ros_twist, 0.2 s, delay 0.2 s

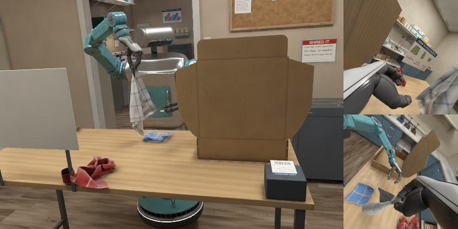R 468 15 403, -8 -24 -97, 30 92 -26, 0, tips 15 40 123, 21 55 124, 4 56 124. L 479 179 210, -2 -97 -26, -100 2 0, 39, tips 15 -20 124, 21 -74 125, 4 -74 125. Base. Camera 1746 559 536, -93 -27 -27, -26 96 -7

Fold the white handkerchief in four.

right_twist: {linear: {x: -0.001, y: -0.014, z: 0.004}, angular: {x: 0.00, y: 0.00, z: -0.44}}
right_gripper: {position: 0.000}
right_thumb: {thumb_x: 0.000, thumb_y: 0.000, thumb_z: 0.000}
right_index: {index_x: 0.000, index_y: 0.000, index_z: 0.000}
right_middle: {middle_x: 0.000, middle_y: 0.000, middle_z: 0.000}
left_twist: {linear: {x: 0.000, y: 0.000, z: 0.000}, angular: {x: 0.00, y: 0.00, z: 0.00}}
left_gripper: {position: 0.039}
left_thumb: {thumb_x: 0.000, thumb_y: 0.000, thumb_z: 0.000}
left_index: {index_x: 0.000, index_y: 0.000, index_z: 0.000}
left_middle: {middle_x: 0.000, middle_y: 0.000, middle_z: 0.000}
cmd_vel: {linear: {x: 0.000, y: 0.000}, angular: {z: 0.00}}
